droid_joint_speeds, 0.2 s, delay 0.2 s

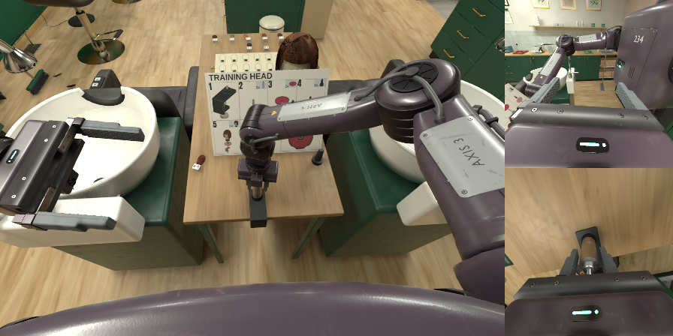R joints 86 8 -123 75 -57 4 -11, 490 -42 84, 0 0 -100, -17 -99 0, 40. L joints -18 54 40 137 -65 60 -125, 288 151 506, -11 -99 -7, -99 12 -7, 110. Torso joints 857. Base. Head -3 57. Camera 126 -2 755, 54 -3 -84, -6 -100 0

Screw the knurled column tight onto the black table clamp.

[0.01, 0.02, -0.03, 0.02, 0.06, 0.01, -1.99, 0.63, 0.00, 0.00, -0.01, 0.00, 0.00, -0.01, 0.00, 0.00, 0.002, 0.000, 0.000, 0.00, 0.00, 0.00]
